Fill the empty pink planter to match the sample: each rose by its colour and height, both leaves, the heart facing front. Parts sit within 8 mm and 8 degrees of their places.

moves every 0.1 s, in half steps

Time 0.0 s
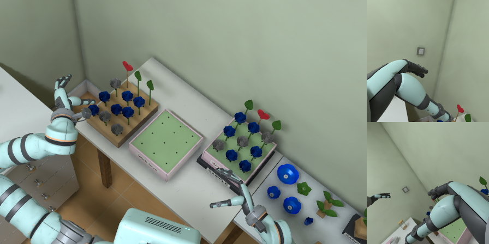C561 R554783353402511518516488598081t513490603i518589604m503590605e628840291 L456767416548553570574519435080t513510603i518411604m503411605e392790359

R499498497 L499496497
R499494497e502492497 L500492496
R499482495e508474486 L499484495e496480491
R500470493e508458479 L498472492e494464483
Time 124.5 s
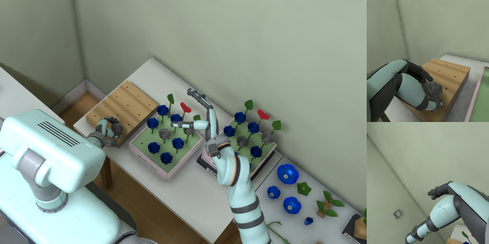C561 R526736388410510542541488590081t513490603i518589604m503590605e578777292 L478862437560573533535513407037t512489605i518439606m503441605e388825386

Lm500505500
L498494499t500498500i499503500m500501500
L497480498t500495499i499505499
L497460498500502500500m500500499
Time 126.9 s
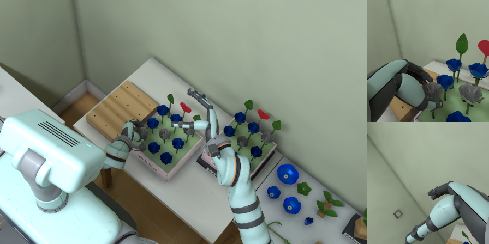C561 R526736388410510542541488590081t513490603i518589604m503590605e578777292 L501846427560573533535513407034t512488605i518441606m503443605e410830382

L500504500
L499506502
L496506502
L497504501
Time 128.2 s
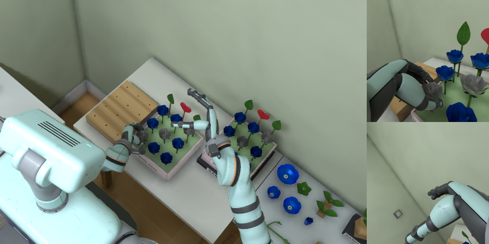C561 R526736388410510542541488590081t513490603i518589604m503590605e578777292 L501854427561572533535513407034t512488605i518441606m503443605e409830383

L498518499
L497512501
L497506501t500499500
Li500501500
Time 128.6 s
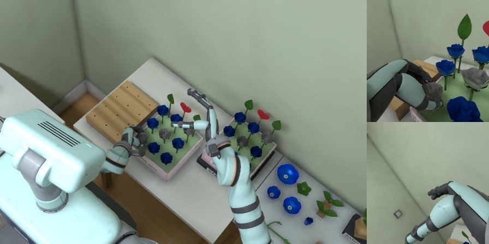C561 R526736388410510542541488590081t513490603i518589604m503590605e578777292 L501857427560573533535513407034t512488605i518441606m503443605e409830383

L498498499t500501500i500499500m500499500
Lt500502500i500498500m500498500
Lt500502500i500497500m500497500
Lt500503500i500497500m500497500
Lt500506500i500491500m500490500
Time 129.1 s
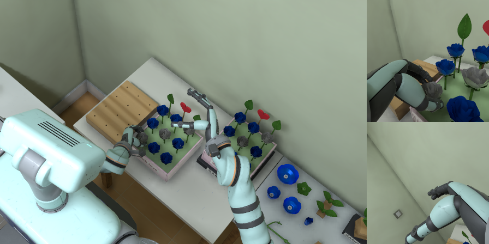C561 R526736388410510542541488590081t513490603i518589604m503590605e578777292 L501857427560573533535513407040t512491605i518437606m503439605e409830383

Lt500505500i500491500m500490500
Lt501501500m500492500
Lt501498500
hold
hold
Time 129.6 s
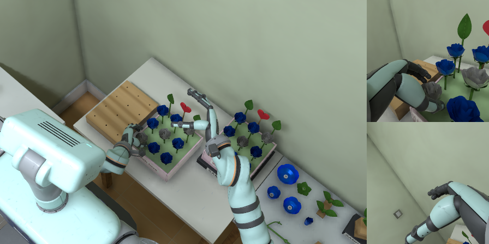C561 R526736388410510542541488590081t513490603i518589604m503590605e578777292 L501857427560573533535513407050t513493605i518429606m503430605e409830383

L487482495t500504500i500495500m500494500
L475464488
L466444483e471500486
L463426481e474500485
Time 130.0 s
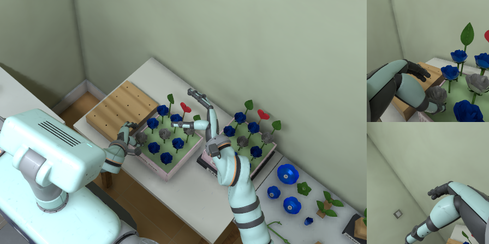C561 R526736388410510542541488591081t513490603i518589604m503590605e578777292 L497850425561573533535513407059t513496605i518425606m503424605e405830381

L468418484e485502482
L478420490500500500500e500502484
L490436494e510502490
L497456498
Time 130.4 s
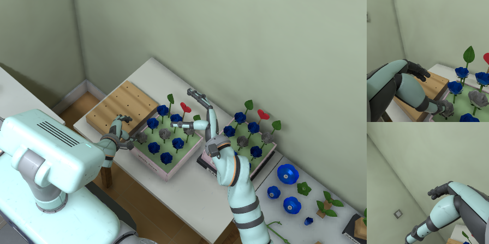C561 R526736388410510542541488590081t513490603i518589604m503590605e578777292 L492834422561573532535512407059t513496605i518425606m503424605e404830377

L498478499
hold
hold
L497496501
